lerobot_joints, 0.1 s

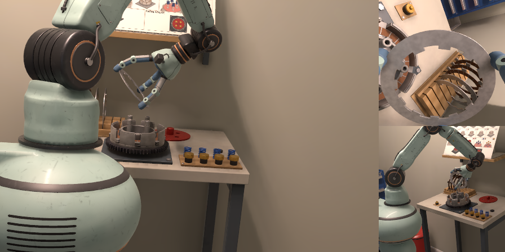R joints 40 33 100 43 81 -99, 407 -139 183, 8 76 -65, 78 36 51, 131, tips 0 -77 148, 60 35 149, -65 37 149. Torso joints 311. Base. Camera -1040 -140 431, 97 -11 -24, -9 -99 9
{"j1.pos": 39.9, "j2.pos": 33.2, "j3.pos": 100.5, "j4.pos": 42.6, "j5.pos": 80.6, "j6.pos": -99.1, "grip.pos": 92, "thumb_x.pos": 0.0, "thumb_y.pos": -76.5, "thumb_z.pos": 147.8, "index_x.pos": 59.5, "index_y.pos": 35.1, "index_z.pos": 149.5, "middle_x.pos": -65.4, "middle_y.pos": 37.3, "middle_z.pos": 148.5, "t1.pos": 311.5, "forward.pos": 0.0, "left.pos": 0.0, "turn_left.pos": 0.0}

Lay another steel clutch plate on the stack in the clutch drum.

{"j1.pos": 37.6, "j2.pos": 27.7, "j3.pos": 104.6, "j4.pos": 34.3, "j5.pos": 70.5, "j6.pos": -98.4, "grip.pos": 82, "thumb_x.pos": -1.0, "thumb_y.pos": -61.5, "thumb_z.pos": 150.8, "index_x.pos": 40.2, "index_y.pos": 25.8, "index_z.pos": 151.5, "middle_x.pos": -41.7, "middle_y.pos": 23.7, "middle_z.pos": 153.1, "t1.pos": 311.4, "forward.pos": -0.2, "left.pos": -0.1, "turn_left.pos": 0.0}
